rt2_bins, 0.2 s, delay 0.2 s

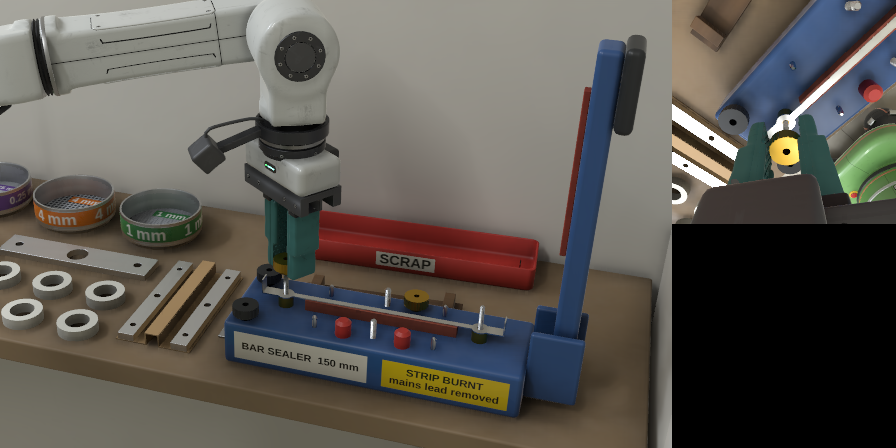R 777 -296 103, 0 0 -100, -73 -69 0, 24. Camera -92 -416 618, 88 8 -48, 10 -99 3

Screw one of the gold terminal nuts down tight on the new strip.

0 128 127 125 128 128 128 255
